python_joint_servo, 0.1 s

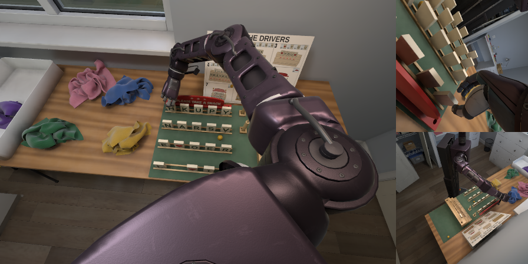R joints 80 28 -125 48 -25 68 24, 534 -158 87, 28 27 -92, -78 62 -6, 25, tips 12 21 104, 20 58 105, 5 58 105, -8 34 55, -18 33 50. Torso joints 735. Base. Head -32 64. Camera 104 -35 655, 37 -23 -90, -53 -85 0
arm.servo_j([1.399, 0.491, -2.180, 0.830, -0.438, 1.194, 0.426])
arm.gripper.move(0.025)
arm.move_thumb(0.012, 0.021, 0.104)
arm.move_index(0.020, 0.058, 0.105)
arm.move_middle(0.005, 0.058, 0.105)
arm.move_ring(-0.008, 0.034, 0.055)
arm.move_little(-0.018, 0.033, 0.050)
torso.move(0.735)
base.move(0.000, 0.000, 0.000)
head.move(-0.559, 1.116)

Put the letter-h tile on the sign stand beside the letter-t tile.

arm.servo_j([1.389, 0.478, -2.182, 0.812, -0.438, 1.199, 0.428])
arm.move_thumb(0.012, 0.020, 0.104)
arm.move_middle(0.005, 0.057, 0.105)
arm.move_little(-0.017, 0.033, 0.049)
